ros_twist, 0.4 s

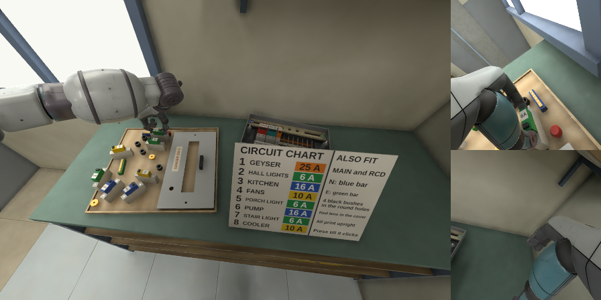R 470 -547 409, 0 0 -100, 87 -49 0, 119, tips 21 -14 152, 30 130 154, 6 130 155. L 724 331 76, 0 0 -100, -7 -100 0, 23, tips 21 -28 153, 22 -88 154, 9 -55 79. Base. Head 3 52. Camera 197 4 623, 62 3 -79, 5 -100 0

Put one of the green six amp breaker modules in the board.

right_twist: {linear: {x: 0.000, y: 0.000, z: 0.000}, angular: {x: 0.00, y: 0.00, z: 0.00}}
right_gripper: {position: 0.119}
right_thumb: {thumb_x: 0.000, thumb_y: 0.000, thumb_z: 0.000}
right_index: {index_x: 0.000, index_y: 0.000, index_z: 0.000}
right_middle: {middle_x: 0.000, middle_y: 0.000, middle_z: 0.000}
left_twist: {linear: {x: 0.001, y: -0.111, z: 0.157}, angular: {x: 0.00, y: 0.00, z: -0.35}}
left_gripper: {position: 0.008}
left_thumb: {thumb_x: 0.000, thumb_y: 0.000, thumb_z: 0.000}
left_index: {index_x: 0.000, index_y: 0.000, index_z: 0.000}
left_middle: {middle_x: 0.000, middle_y: 0.000, middle_z: 0.000}
cmd_vel: {linear: {x: 0.000, y: 0.000}, angular: {z: 0.000}}
head: {pan: 0.00, tilt: 0.00}
